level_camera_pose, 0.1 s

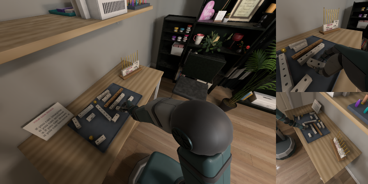R -120 621 375, -65 76 7, 18 7 98, 20, tips 15 29 124, 24 64 126, 7 64 125. Base. Head 35 49. Camera 1437, 0 75 66, 100 0 0
R470655344435576507518507598020t500500500i500500500m500500500 B500500500 E500500

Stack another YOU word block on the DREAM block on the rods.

R470657349439579508514501599006t501509498i499495498m500496498
